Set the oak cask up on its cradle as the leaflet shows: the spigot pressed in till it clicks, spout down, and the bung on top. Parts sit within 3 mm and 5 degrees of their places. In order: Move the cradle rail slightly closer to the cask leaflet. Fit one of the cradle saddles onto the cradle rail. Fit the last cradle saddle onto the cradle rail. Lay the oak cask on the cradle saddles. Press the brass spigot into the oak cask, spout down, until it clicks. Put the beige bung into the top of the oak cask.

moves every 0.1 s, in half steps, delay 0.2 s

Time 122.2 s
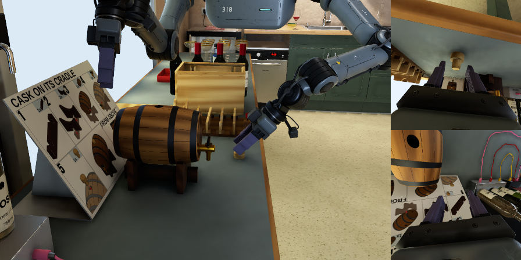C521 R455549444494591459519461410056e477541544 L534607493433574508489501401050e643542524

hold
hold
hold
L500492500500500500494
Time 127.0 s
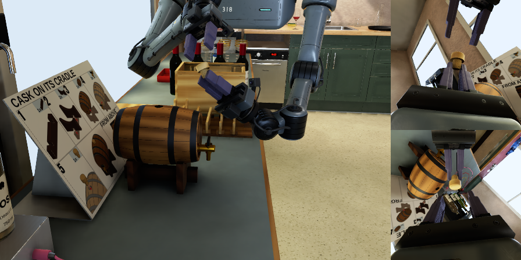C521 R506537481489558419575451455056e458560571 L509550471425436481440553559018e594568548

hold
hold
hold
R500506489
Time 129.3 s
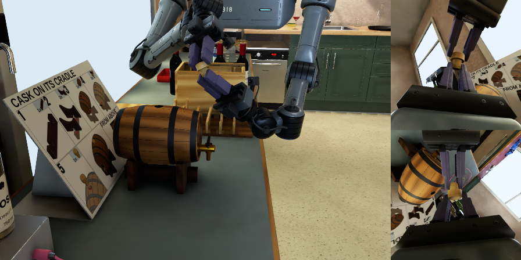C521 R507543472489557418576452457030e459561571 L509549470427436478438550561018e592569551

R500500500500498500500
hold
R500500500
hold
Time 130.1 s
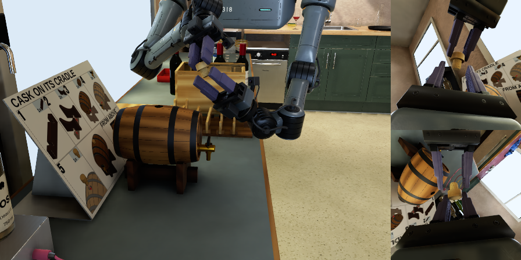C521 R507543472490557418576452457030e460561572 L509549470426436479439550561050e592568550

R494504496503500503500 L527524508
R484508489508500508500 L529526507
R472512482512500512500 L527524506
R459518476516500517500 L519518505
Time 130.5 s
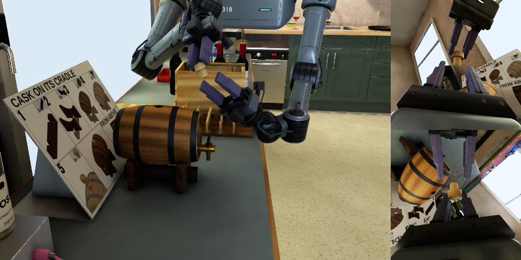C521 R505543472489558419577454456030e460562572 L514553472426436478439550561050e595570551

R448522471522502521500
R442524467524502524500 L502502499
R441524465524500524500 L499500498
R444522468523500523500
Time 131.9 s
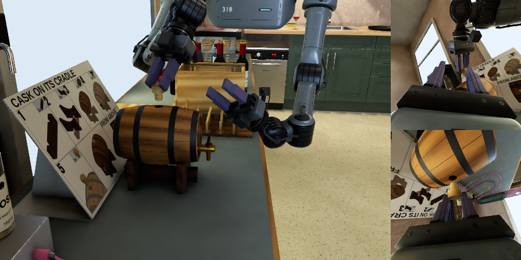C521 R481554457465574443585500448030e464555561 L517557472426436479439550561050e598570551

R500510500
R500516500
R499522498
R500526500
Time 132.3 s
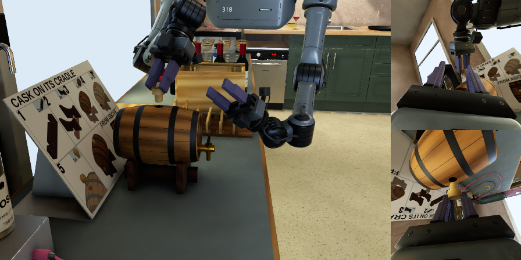C521 R481555457465574442585499448030e464556561 L517557472426436479439550561050e598570551

R501526502
R501526502502500499500
R498530501
R498532501
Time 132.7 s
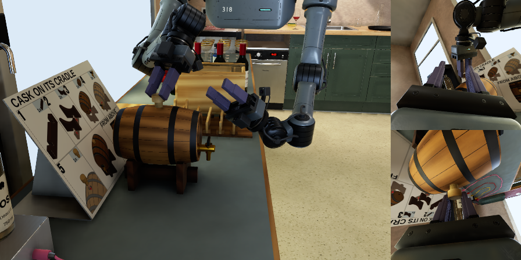C521 R481559457465574442585499448030e463556563 L517557472426436479439550561050e598570551

R499530503504500500500
R499524503
R499526503
L501502502
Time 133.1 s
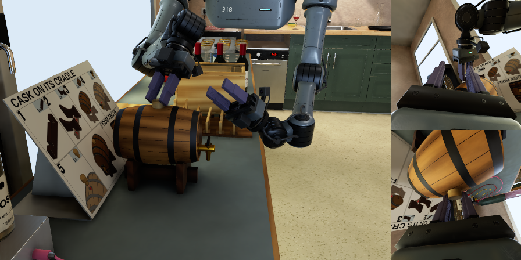C521 R481563457465574442585499448030e463557564 L517557472426436479439550561050e598570551

hold
R499520503
R499514503502502499500
R500508500500500500500
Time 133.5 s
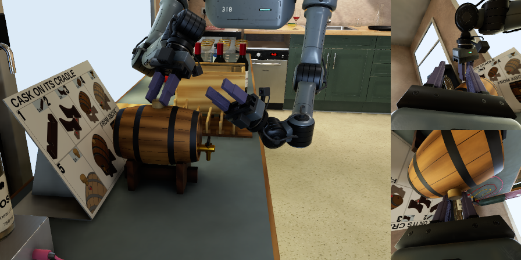C521 R481563457465574443585500448030e463557564 L517557472426436479439550561050e598570551

R500502500500500500500
hold
hold
R500500500500500500527
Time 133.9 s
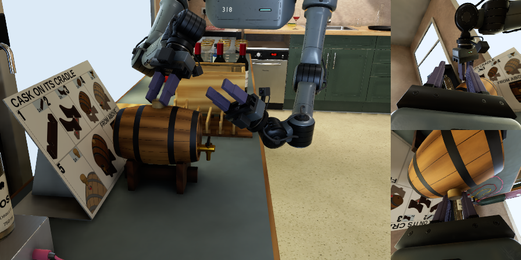C521 R481563457465574442585500448030e462557564 L517557472426436479439550561050e598570551

hold
hold
hold
hold
hold
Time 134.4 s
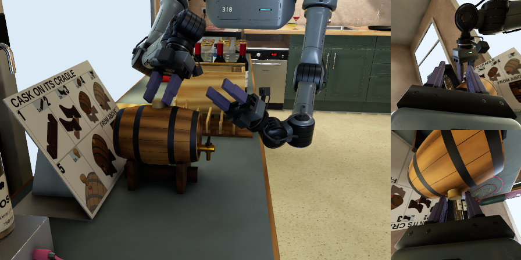C521 R481563457465574442585500448051e462557564 L517557472426436479439550561050e598570551

L502500499
R505492507 L511498500
R511480515 L523494498
R517460528 L540490496
R522442536 L554486494
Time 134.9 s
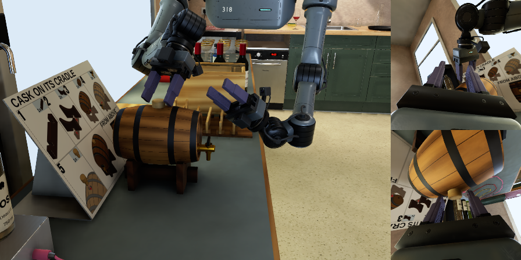C521 R481562458465574442585499448057e462557564 L518556472426436479439550561050e598570551

R526428539 L562486492e535512515
R524424540 L563486494e534510513
R518438531 L550488495
R511458521 L533490494
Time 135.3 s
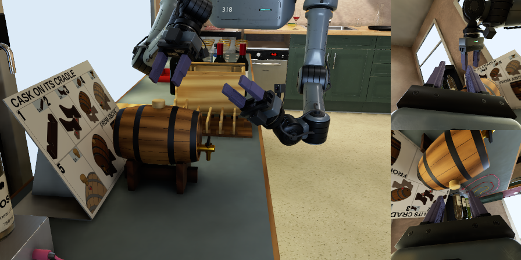C521 R486550465465574442585499448057e463556562 L529554471426436478439550561050e604573554

R504480509 L514494498
R501494502
hold
hold
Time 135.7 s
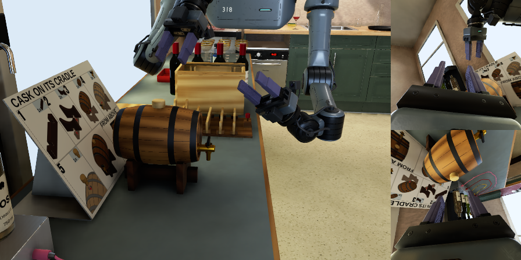C521 R489540470465574442585499448057e465555560 L537552470426436479439550561050e607573555

hold
hold
hold
hold
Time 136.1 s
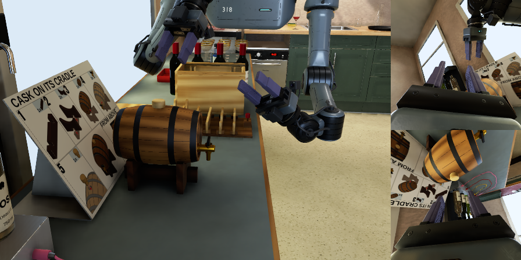C521 R489540470465574442585500448057e465554560 L537552470426436479439550561050e607573555

hold
hold
hold
hold
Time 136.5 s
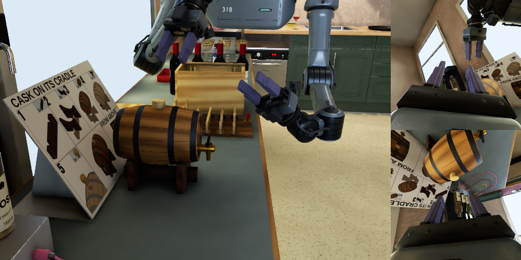C521 R489540470465574442585500448057e465554560 L537552470426436479439550561050e607573555

done
